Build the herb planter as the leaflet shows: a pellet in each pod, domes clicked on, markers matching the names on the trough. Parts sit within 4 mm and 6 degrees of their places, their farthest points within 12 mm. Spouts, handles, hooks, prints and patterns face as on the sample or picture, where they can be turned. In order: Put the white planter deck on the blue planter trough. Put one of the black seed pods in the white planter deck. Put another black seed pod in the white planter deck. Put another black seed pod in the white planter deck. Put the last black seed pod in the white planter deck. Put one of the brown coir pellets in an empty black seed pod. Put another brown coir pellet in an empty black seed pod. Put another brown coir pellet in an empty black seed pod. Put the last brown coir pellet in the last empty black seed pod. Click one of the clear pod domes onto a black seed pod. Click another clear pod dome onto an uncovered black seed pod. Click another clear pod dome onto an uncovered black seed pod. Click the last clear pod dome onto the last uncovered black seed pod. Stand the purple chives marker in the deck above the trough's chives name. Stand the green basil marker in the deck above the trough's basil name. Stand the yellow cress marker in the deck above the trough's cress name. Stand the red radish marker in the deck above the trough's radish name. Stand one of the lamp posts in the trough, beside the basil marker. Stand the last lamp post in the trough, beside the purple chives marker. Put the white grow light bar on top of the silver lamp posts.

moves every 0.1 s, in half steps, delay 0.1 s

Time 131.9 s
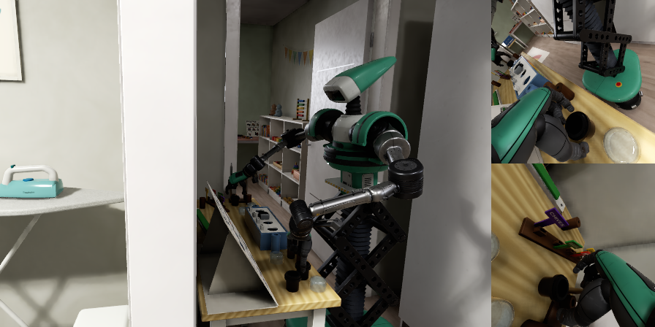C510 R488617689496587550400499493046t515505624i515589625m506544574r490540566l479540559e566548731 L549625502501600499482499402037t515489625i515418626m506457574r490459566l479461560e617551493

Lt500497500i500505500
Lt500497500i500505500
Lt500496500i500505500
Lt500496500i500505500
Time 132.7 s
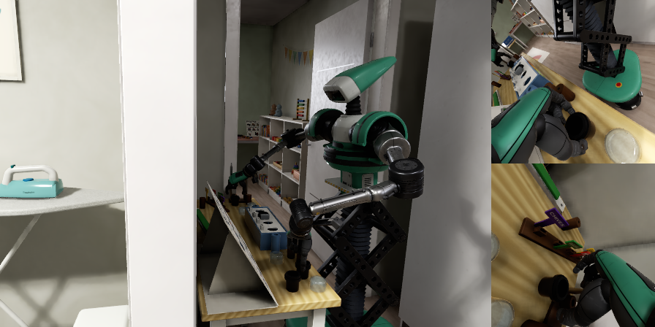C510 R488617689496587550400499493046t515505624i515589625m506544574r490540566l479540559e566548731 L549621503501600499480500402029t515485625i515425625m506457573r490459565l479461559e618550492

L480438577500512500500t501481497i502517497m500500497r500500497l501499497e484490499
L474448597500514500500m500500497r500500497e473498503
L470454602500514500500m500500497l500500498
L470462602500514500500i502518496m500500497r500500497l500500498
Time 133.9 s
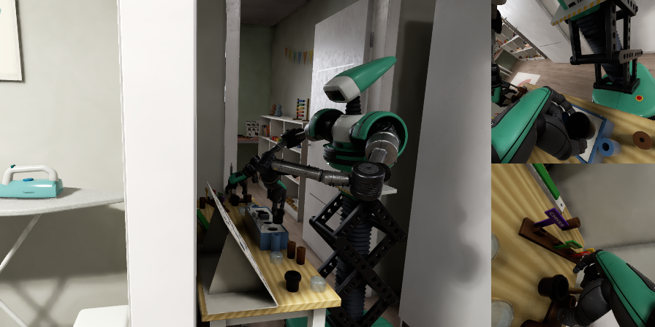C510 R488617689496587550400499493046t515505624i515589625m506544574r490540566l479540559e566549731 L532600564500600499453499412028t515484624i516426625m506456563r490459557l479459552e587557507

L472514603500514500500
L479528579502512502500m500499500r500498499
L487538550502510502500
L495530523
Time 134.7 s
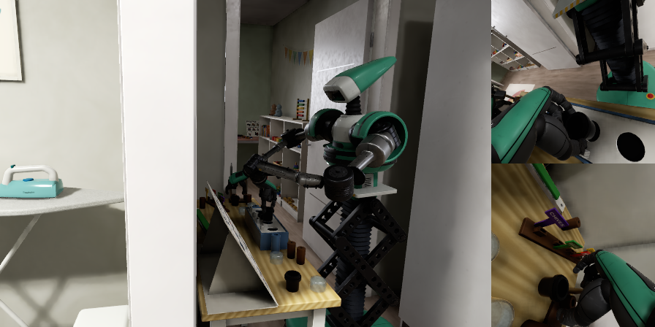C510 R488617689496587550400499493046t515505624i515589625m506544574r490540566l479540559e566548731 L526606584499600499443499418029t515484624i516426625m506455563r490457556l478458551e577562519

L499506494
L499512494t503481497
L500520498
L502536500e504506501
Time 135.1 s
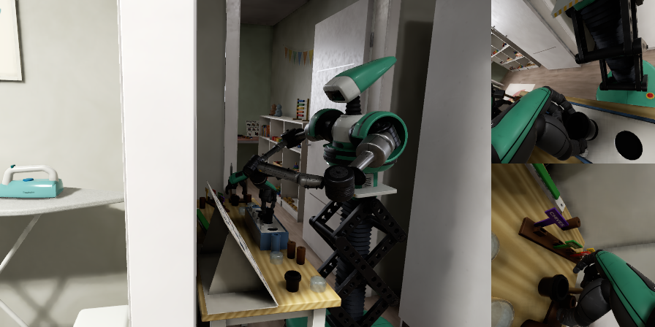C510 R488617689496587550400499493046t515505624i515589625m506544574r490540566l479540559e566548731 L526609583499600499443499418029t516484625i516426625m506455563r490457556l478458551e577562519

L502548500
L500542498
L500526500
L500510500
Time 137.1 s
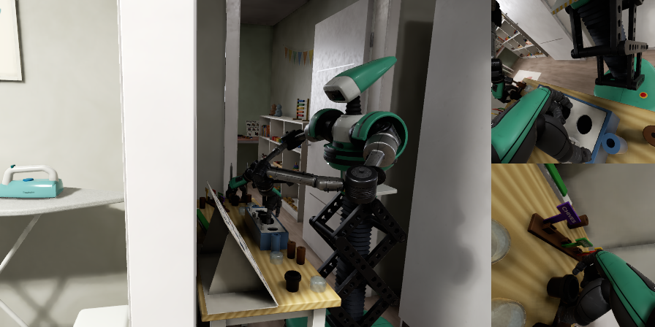C510 R488623689495587549400499492040t515509624i515584625m506544575r490540566l479540559e566551730 L530608552500600500462500408053t515500625i515407626m506457574r490459564l478460558e593557503

L515504391500478500500r500501502l500500501e557480463
L515504389500478500500
L515508389500480498500
L513510388498480498500
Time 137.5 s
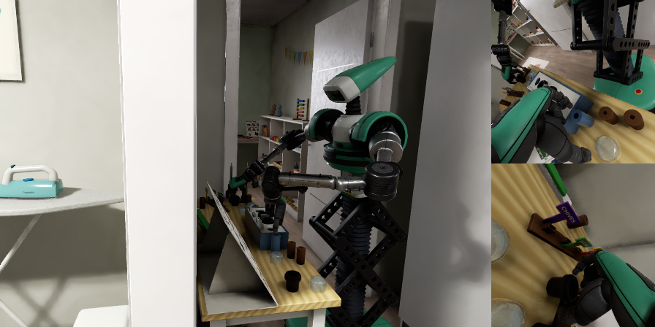C510 R488623689495587549400499492040t515509624i515584625m506544575r490540566l479540559e566551730 L533609529500600500477500403053t515500625i515407626m506457574r490460566l478460559e604554497

L513510390498480500500l501501501
L513510390500478500500
L514514393500478500500
L515516391500478500500
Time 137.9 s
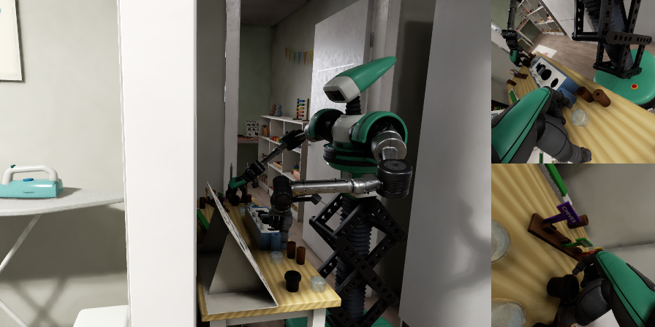C510 R488623689495587549400499492040t515509624i515584625m506544575r490540566l479540559e566551730 L536611507500600500492500400053t515500625i515407626m506457574r490460566l479461560e610551494

L515520391498480498500e503492496
L512522396498480498500e494494501
L509528416500482500500
L506530440500486500500
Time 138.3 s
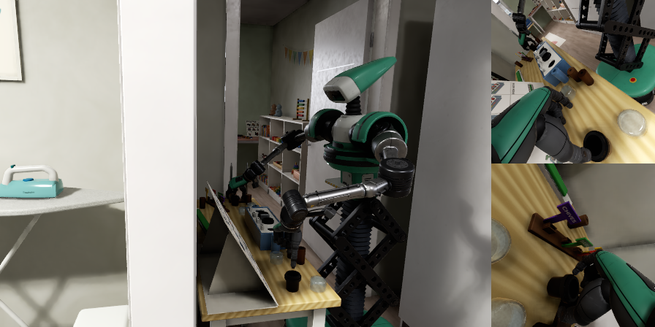C510 R488623689495587549400499492040t515509624i515584625m506544575r490540566l479540559e566551730 L539617487501600501506501400053t515500625i515407626m506457574r490460566l479461560e609551494

L505520468
L500506490
L500500500
hold
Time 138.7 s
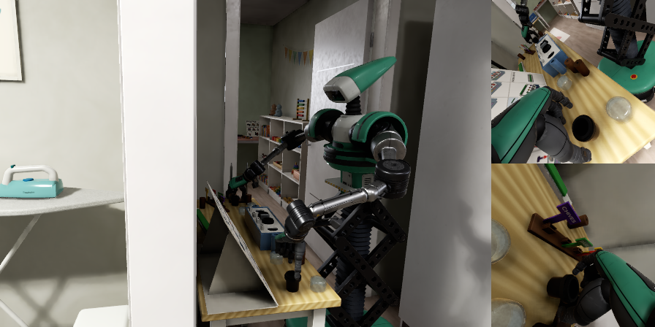C510 R488623689495587549400499492040t515509624i515584625m506544575r490540566l479540559e566551730 L539619484501600500508500400053t515500625i515407626m506457574r490460566l479461560e608552495

hold
hold
Rt500505500i500494500
Rt500511500i500488500
Rt500511500i500487500
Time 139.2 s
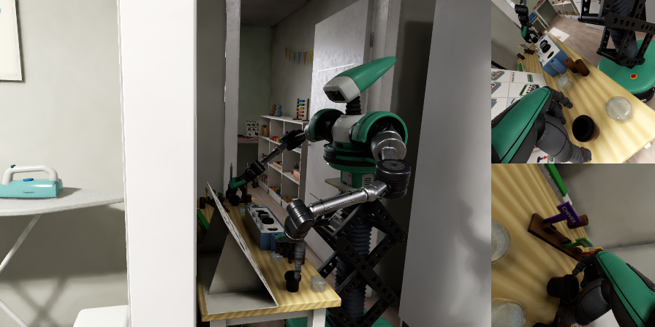C510 R488623689495587549400499492030t515515625i515577625m506544575r490540566l479540559e566551730 L539619484501600500508500400053t515500625i515407626m506457574r490460566l479461560e608552495

Rt500510500i500495500
Rt500500499m500500499r500500499
Rt501507499i501491499m500500497r500500498l500500499
Rt501512498i502483497r500500497l500500497
Rt501516498i502483497m500500497r500500497
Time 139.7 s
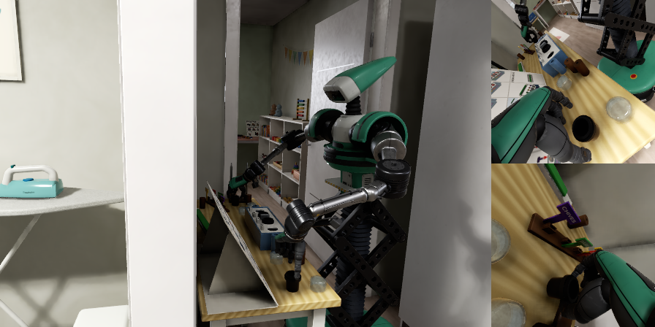C510 R488623689495587549400499492029t515516624i515575625m506544573r490540565l479540559e566551730 L539619484501600500508500400053t515500625i515407626m506457574r490460566l479461560e608552495

Rt501519497i502482496m500500497r500500497
Rm500500497r500500497l501501498
Rm500500497r500500497l501501498
Rm500500497r500500497l501501498
Rm500500497r500500497l500500498
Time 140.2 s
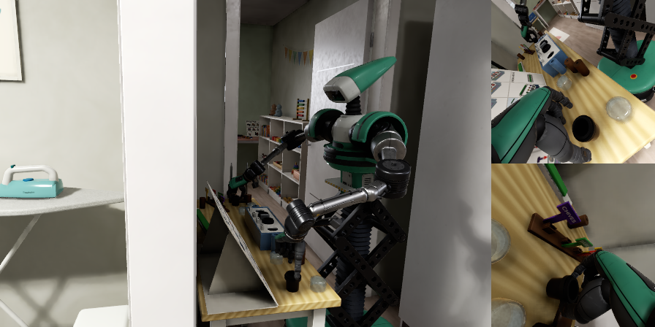C510 R488623689495587549400499492028t515516624i515574625m506544568r490540560l479541555e566551730 L539619484501600500508500400053t515500625i515407626m506457574r490460566l479461560e608552495

R503484495500496500500
R507458487500490500500m500500497r500501497l500500498
R515440466500482500500
R530438437500474500500
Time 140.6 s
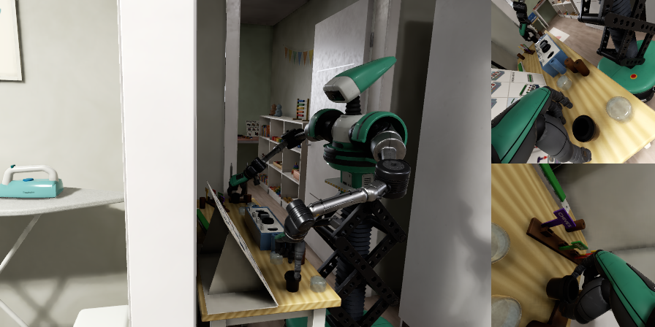C510 R490616686492587549401499485028t515516624i515574625m506544565r490541557l479541552e566548732 L539619484501600500508500400053t515500625i515407626m506457574r490460566l479461560e608552495

R538446414500468500500m500501498r499501499l500501499
R542458405500466500500e487500493
R545468401500466498500
R545472401500464498500r500502499
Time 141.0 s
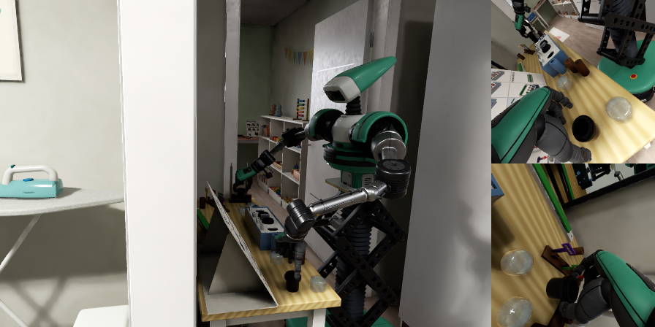C510 R499606664479586546409500459028t515516624i515574625m506545563r490541556l478542552e564548730 L539619484501600500508500400053t515500625i515407626m506457574r490460566l479461560e608552495

R546476399500464500500
R544480399500466500500
R546484399500466500500
R546488399498466500500
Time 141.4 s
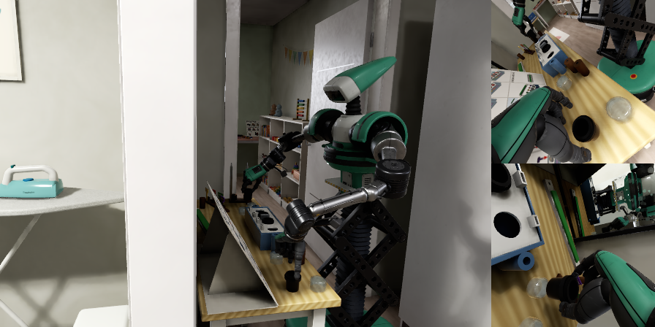C510 R507603645469586540420500440028t515516624i515574625m506545563r490543556l478542551e559555724 L539619484501600500508500400053t515500625i515407626m506457574r490460566l479461560e608552495

R546492397498464500500
R546498397500464498500e464538446
R539506410500468500500
R531518431500474500500
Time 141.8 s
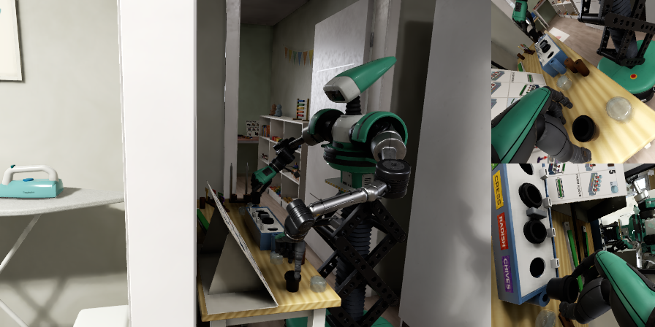C510 R516602624461586532437500422028t515516624i515574625m506545563r490543556l478542551e553563713 L539619484501600500508500400053t515500625i515407626m506457574r490460566l479461560e608552495

R522520455498482500500
hold
R503502496
hold
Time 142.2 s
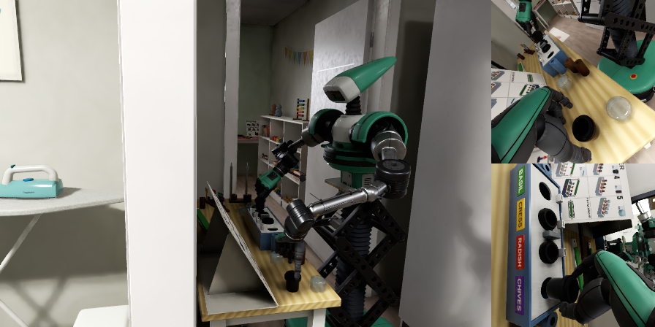C510 R518605618458586528443500418028t515516624i515574625m506545563r490543556l478542551e552566710 L539619484501600500508500400053t515500625i515407626m506457574r490460566l479461560e608552495

hold
hold
hold
R500500502
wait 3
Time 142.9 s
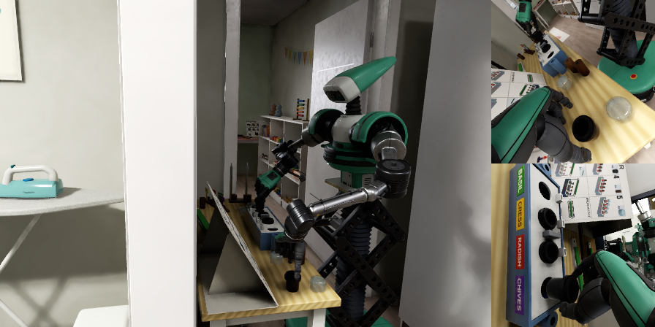C510 R518605619459587528443499418028t515516624i515574625m506545563r490543556l478542551e552566710 L539619484501600500508500400053t515500625i515407626m506457574r490460566l479461560e608552495

R502510500502500500500 L498514500t500497500i500503500
R502522500 L498528500500498502500
R502540500 L498532500t500497500
R502550500 L500524500t500497500i500503500
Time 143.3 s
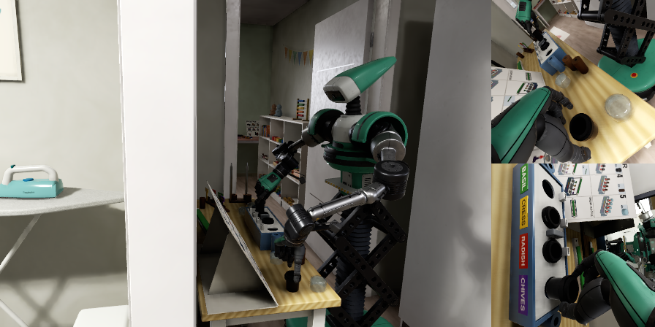C510 R518611619459586529443500418028t515516624i515574625m506545563r490543556l478542551e553568710 L538624484501600500509500400049t515497625i515410626m506457574r490460566l479461560e607553495

R500542500 Lt500497500
R500526500 Lt500497500i500503500
R500510500 Lt500497500i500503500
Lt500497500
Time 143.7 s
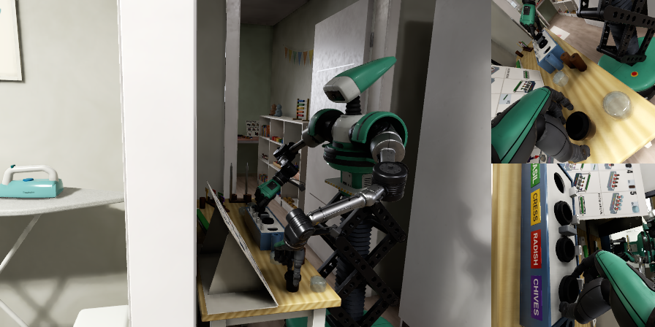C510 R518616619458586529443500418028t514516624i515574625m506545563r490543556l478542551e555569710 L539625484500600500509500400043t515494625i515414626m506457574r490460566l479461560e607554496

R500502500500500498500 Lt500497500i500503500
Lt500497500i500503500
L500500500t500497500i500503500
R502502502 Lt500497500i500503500
Lt500497500i500503500
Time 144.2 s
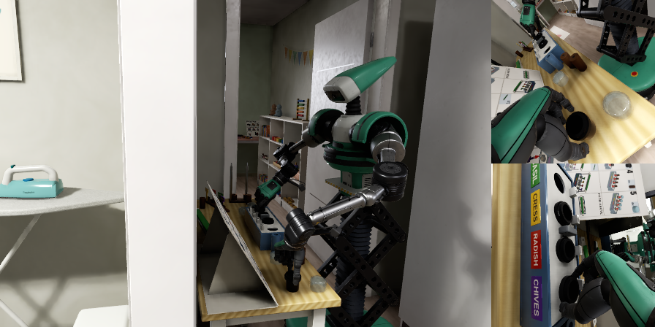C510 R518616619459586529443500418028t514516624i514574625m506545563r490543556l478542551e555569710 L539625484500600500509500400038t515490625i515417626m506457574r490460566l479461560e607554496

Lt500497500i500504500
Lt500497500i500505500
Lt500497500i500505500
Lt500497500i500506500
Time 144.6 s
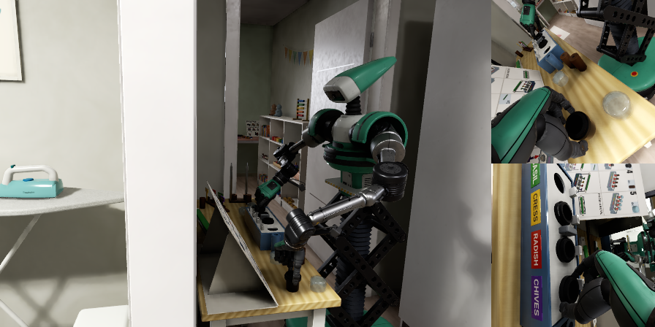C510 R518616619459586529443500418028t514516624i514574625m506545563r490543556l478542551e555569710 L539625484500600500509500400031t515486625i515423626m506457574r490460566l479461560e607554496

Lt500496500i500507500
Lt500501500i500502500
Lt501494499i501507498m500500499l500500499
Lt501486498i502513497m500500497r500500497l500500497
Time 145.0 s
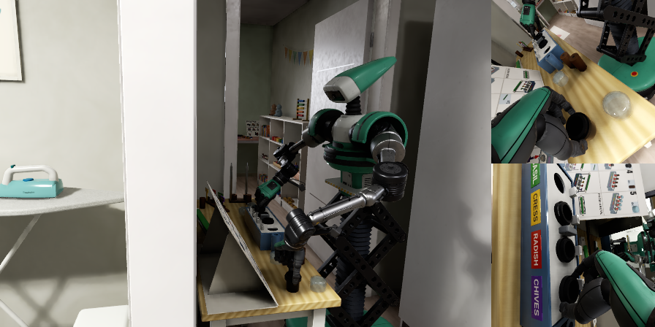C510 R518616619459586529443500418028t514516624i514574625m506545563r490543556l478542551e555569710 L539625484500600500509500400030t515486625i515426625m506457574r490460566l479461559e607554496

Lt501481497i502517496l501500497
Lm500500497r500500497
Lt501481497i502518496m500500497r500500497l501499497
Rt503519497 Lm500500497
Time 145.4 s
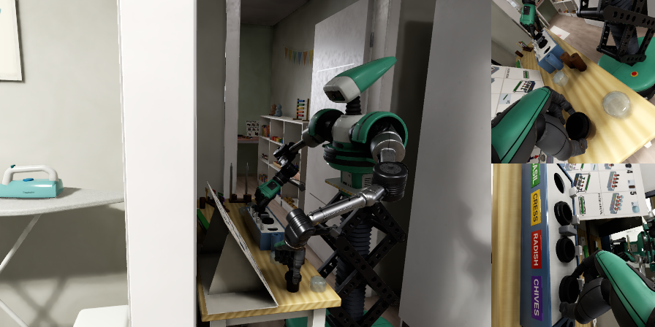C510 R518616619459586529443500418028t514516624i514574625m506545563r490543556l478542551e555569710 L539625484500600500509500400028t515485624i515427625m506457570r490460562l479461556e607554496

Lm500500497r500500497
Rt501509499i501491499 L499486504500502500500m500500497r500500497l500500498
R500500502t499500500i500499500 L499462512500506500500
R500498502t500499500i500501500 L497444534500512500500m500500497r500499497l500500498
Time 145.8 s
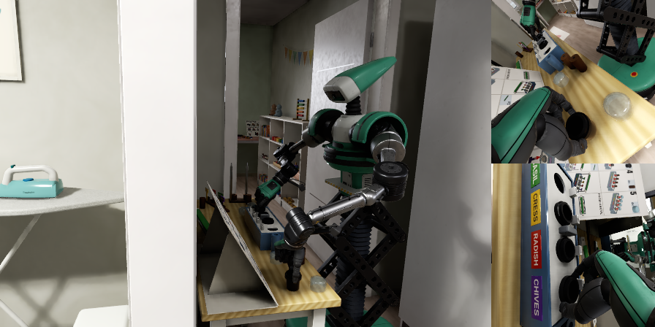C510 R518616619459586529443500418029t514515625i514574625m506545563r490543556l478542551e555569710 L538621485500600500507500400028t515485624i516427625m506457567r491460559l479460553e608553495

R500496500t500499500i500502500 L493440564500518500500
R500492500t500499500i500502500 L490448586500522498500
R500486500t500498500i500503500 L490458596500524498500m500499498r499499499l500499499e500492498
R497472504t500492500i500509500m500499504r500499504l500499502 L489466600500524500500e494494499
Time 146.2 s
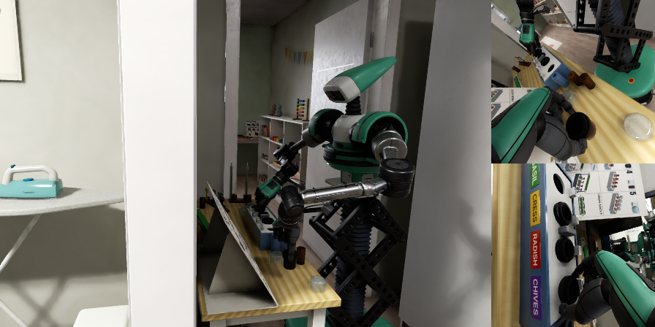C510 R518614619459586529443500418032t514513625i514577625m506545563r490543556l478542551e554569710 L537611501501600500492500400028t515485624i516427625m506456564r490459557l479460552e610550494

R493450505498504500500t501489500i501513500m500498507l501497503 L491472602500524500500e487498503
R474444519496510497500t501492500m500499509r500498507l501498505 L490478604502524500500m500499499r500499499l500499499
R442450543495516495500l500499503 L488480604502524500500
R420468561493520494500m500501505r500500503l500500502 L488484604502522500500
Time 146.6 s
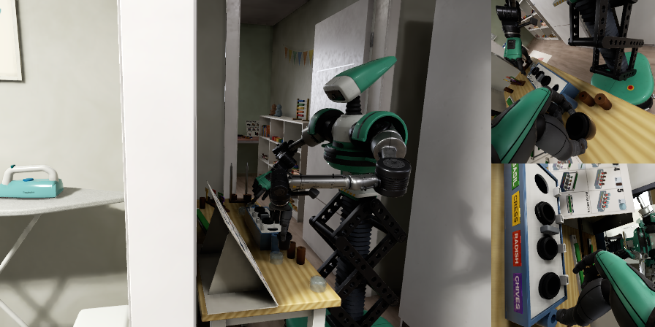C510 R513604623462588529438500422047t515504625i515589625m506543571r490541562l479539556e553564713 L535606522500600500475500403029t515485624i516427625m506455563r490458556l478459551e606551495

R408482569493522494500r500500502l500500502e506456540 L488484606500522500500
R406494570493522494500r500500502e507460534 L488488604500522500500
R405500572493522494500 L488492604502524498500
R406504570493522496500r500500502l500500502 L488496604502524498500
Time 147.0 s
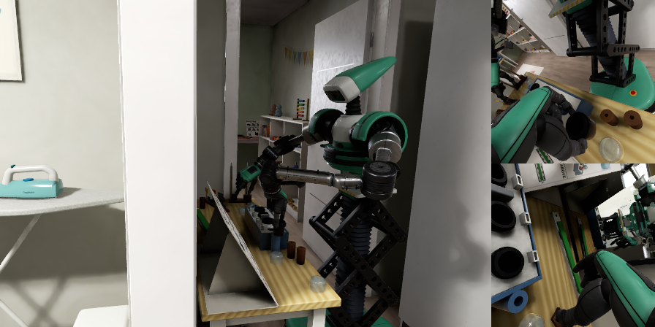C510 R491602639472591530425499434048t515504625i515590625m506544574r490541565l478539558e554556720 L532603547501600500457500410029t515485624i516427625m506455563r490458556l478458551e597555500

R408508571493522496500r500499501 L488500604500524500500e443514537
R408512571491522496500r500499501 L489506594500520502500
R408512571491522496500l501500501 L493518572502516500500
R408516571493522494500 L497518544502512500500
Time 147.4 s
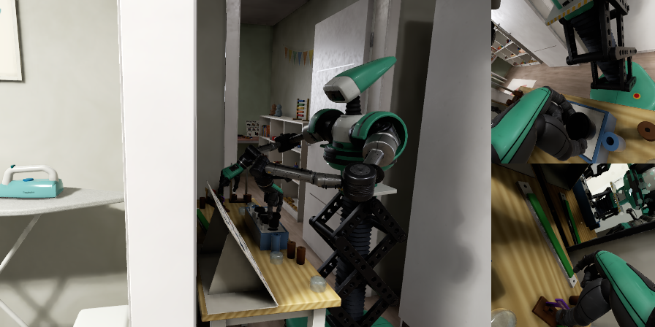C510 R472605654480594528416498447048t515504625i515590625m506544574r490540566l479539560e555554721 L530606564501600500445500416029t515485624i516427625m506455563r490458556l478458551e587558508

R408518569495522495500 L498510518
R410522567493522496500
R412526567493522496500
R422532559495520497500
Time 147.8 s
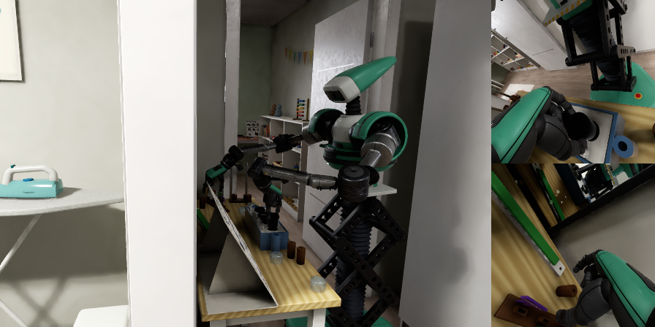C510 R454610668489596525408499461048t515504625i515590625m506544574r490540566l479539560e551556717 L530606566500600500444500417029t515485624i516427625m506455563r490458556l478458551e585559509

R437536546496516497500
R462530527496510499500
R483516511
R498504502500502502500
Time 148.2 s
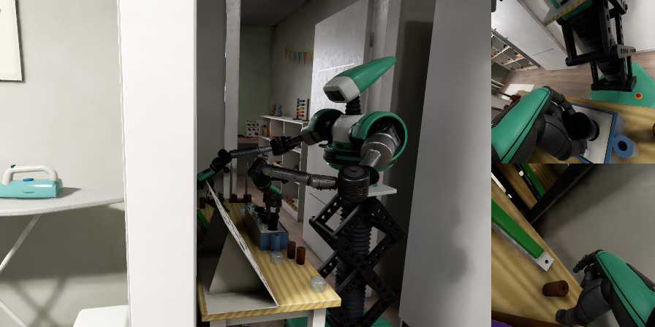C510 R447615673491597524406500467048t515504625i515590625m506544574r490540566l479539560e548558712 L530606566500600500444500417029t515485624i516427625m506455563r490458556l478458551e585559509

Lt502481497r500499500
hold
R500506498t500504500i500494500e498496500 L500506500
R500516498502500500500t500510500i500488500e498498498 L502518500
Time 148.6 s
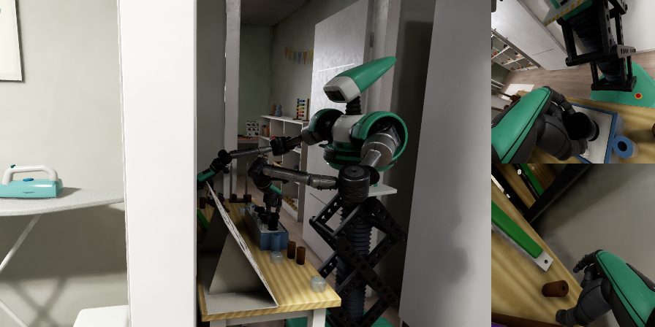C510 R447616673491597524406499467047t515504625i515589625m506544574r490540566l479539560e547558712 L530607565500600500444500417029t515485624i516427625m506455563r490457556l478458551e586559509

R500522498t500511500i500488500 L502532500500500498500
R502522498t500510500i500494500 L502548500
R502514498t500508500i500495500 L500548502500500500500
Rt500501500i500496500l500500499 L500534500
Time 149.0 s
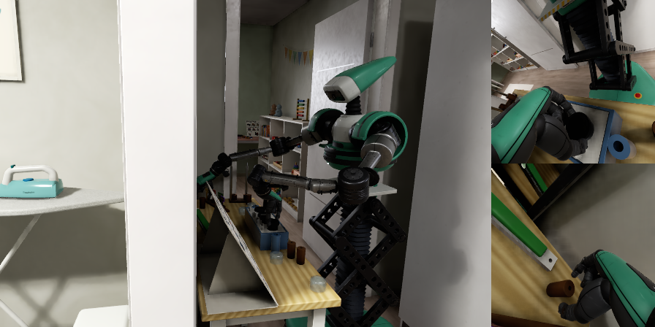C510 R447620673491597525406499467030t515516625i515578625m506544574r490540566l479539560e547559711 L530615566501600500444501417029t515485624i516427625m506455563r490457556l478458551e586562511

R500500500i500498500l500500499 L500516500
Rt500499500l500500499
Rt500507499i500494499m500500499r500500499
Rt500502500i500499500m500499500r500501500l500500501
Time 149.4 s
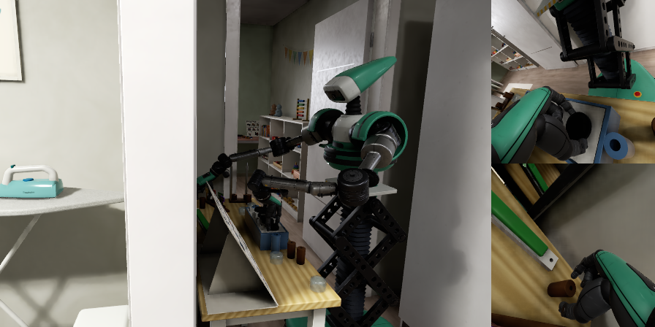C510 R447620673491596525406499467027t515517625i515574625m506544574r490540566l479539559e547559710 L530617566501600500444501417029t516485624i516427625m506455563r490457556l478458551e586563511

Rt500505499i500496499
Rt500503500i500497500m500500501r500500501 Lt501491499i501509499
Rt500509500i500491500 L502500500t499500500i500501500
Rt500510501i500491501 L502498500t500501500i500499500
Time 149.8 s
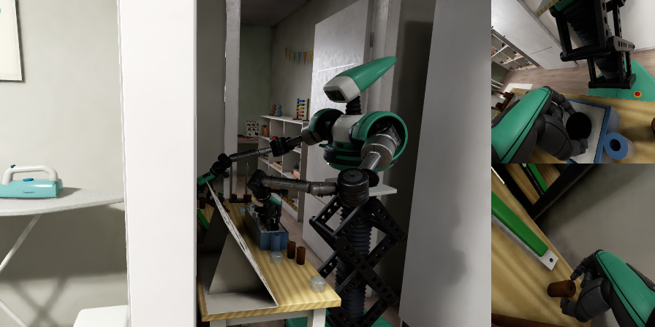C510 R447620673491596525406499467018t515523624i515569625m506543574r490540566l479539560e547559710 L530617566501600500444501417030t516485625i516426625m506455563r490457556l478458551e586563511

Rt500511500i500490500 L500498500t500501500i500498500
Rt500502499i500498499r500500499l500500499 L500492500t500501500i500498500
Rt501507497i502491497m500500497r500500497l500500498 L500486500t500502500i500498500
Rt502514495i503485495l501500497 L503474496t500508500i500491500m500501504r500502503l500501503
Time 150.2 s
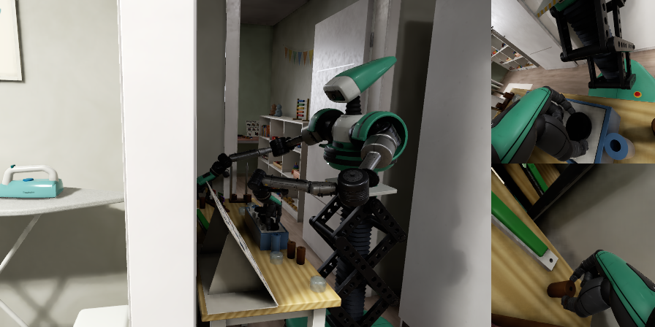C510 R447620673491596525406499467015t515525625i515567625m506544574r490540565l478539559e547559710 L530616566501600500444501417033t515487625i516424625m506455563r490457556l478458551e586562511

Rt501516495m500500497r500500497 L507458487500498500500t500510500i500487500m500502507r500503504
Rt502517495i502484495m500500497r500500497l501501497 L520458463500494500500t500508500i500488500m500502508r500502507l501502506
Ri502483495m500500497r500500497 L538480428500488500500m500500507l500501503
Rt502516496m500500497r500500497l501500498 L551504404500486498500t500501500m500500505r500500504e575476444
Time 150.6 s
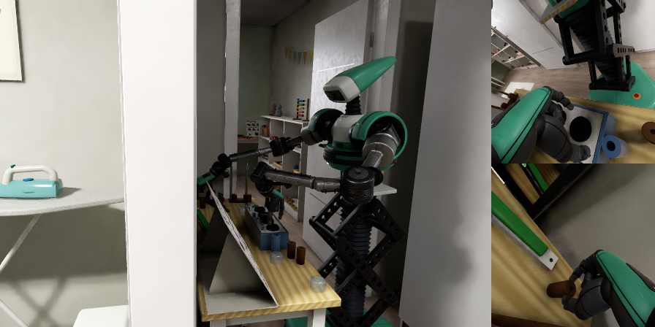C510 R447620673491597524406499467013t515527624i516566625m506544570r490540562l479540556e547559710 L534609558500600500448500415048t515497625i515411625m506457571r490459562l479460556e592559505

Rm500500497r500500497l500500498 L552520398500486498500l500500502e580474447
L547530412500488500500r500500502
Rm500500497r500501497l500500498 L535536432498488500500r500500502
L521530457l500500502
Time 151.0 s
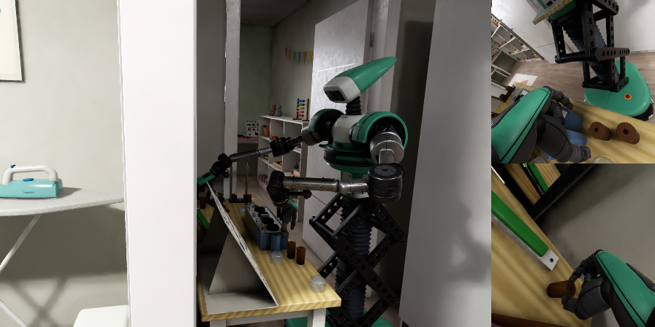C510 R447620673491596525406499467013t515527624i516566625m506544567r490540559l479540553e547559711 L544615540501600500456500410048t515497625i515410625m506457574r490459565l478460558e607555496

Rm500500497l500501498 L510516482500496498500
hold
Rm500501498r499501499 L500498500500500500500l501500501
hold
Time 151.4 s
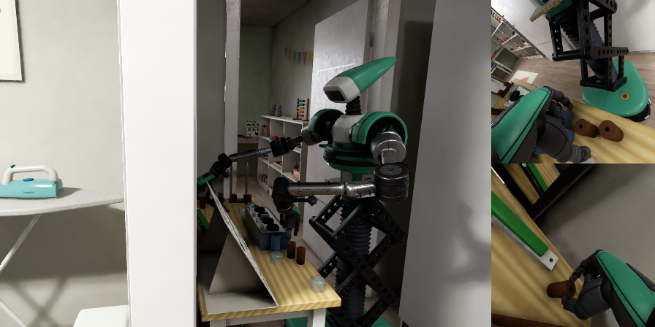C510 R447620673491596525406499467013t515527624i516566625m506544564r490541557l478541552e547559711 L545617537501600500457501410048t515497625i515410625m506457574r490460566l478461559e609555496

R502484498
R505458495500498500500r500501499l500501499 L500500502
R518436481500494500500
R540430463500492500500 L500500500
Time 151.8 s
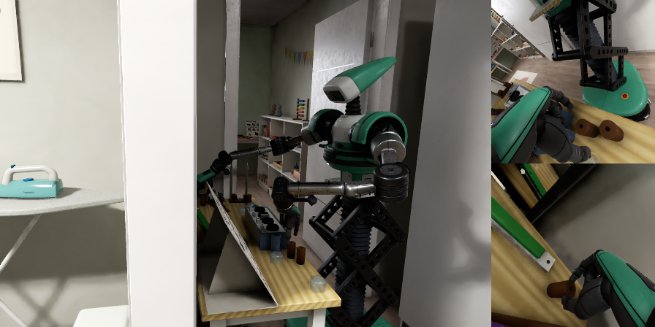C510 R450611670490596524406499465014t515527624i516566625m506545563r490542556l478542551e548557713 L545617538501600500457501410048t515497625i515410625m506457574r490460566l479461560e608555496

R558436447500490500500
R568448437500490500500
R574460430498490498500
R574468428498490498500
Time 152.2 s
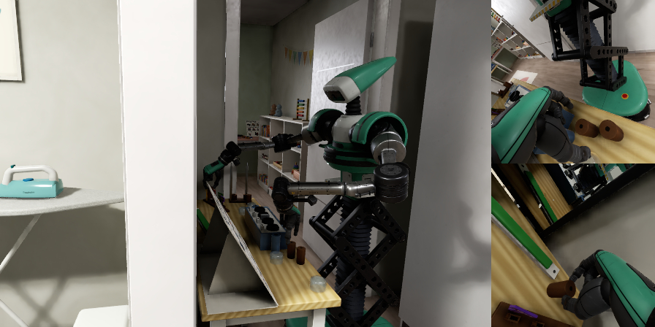C510 R462601659488596523409498459014t515527624i516566625m506545563r490542556l478542551e551554717 L545617537501600500457501410048t515497625i515410625m506457574r490460566l479461560e608555496

R577474426500490498500e500494502
R577478426500490498500
R577480426500490498500
R579484425500490500500
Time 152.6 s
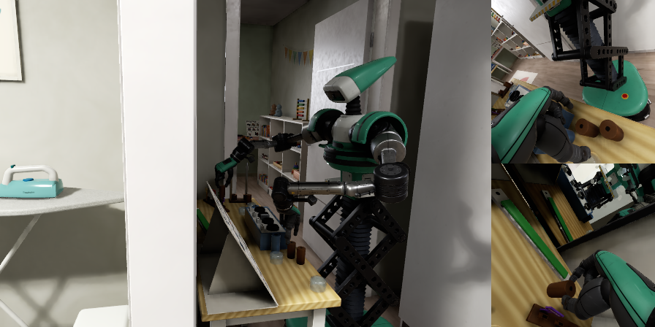C510 R479596642486596523412499452014t515527624i516566625m506545563r490542556l478542551e550554717 L545617537501600500457501410048t515497625i515410625m506457574r490460566l479461560e608555496

R579486425500490500500
R579490425500490498500
R577492424500490498500
R577494424500490500500
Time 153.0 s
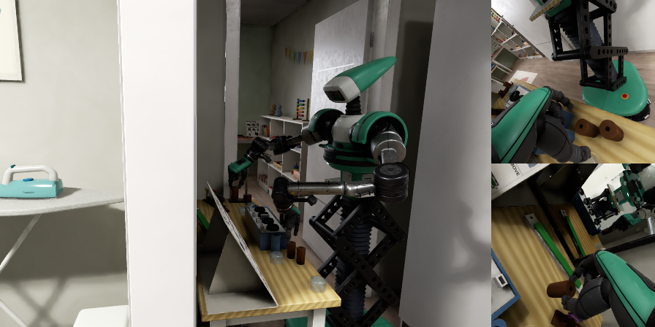C510 R494594628485596522416499446014t515527624i516566625m506545563r490542556l478542551e548558711 L545617537501600500457501410048t515497625i515410625m506457574r490460566l479461560e608555496

R577496426500490500500e480520457
R579498427500490500500e478520450
R579502425500488500500
R579508425500488498500
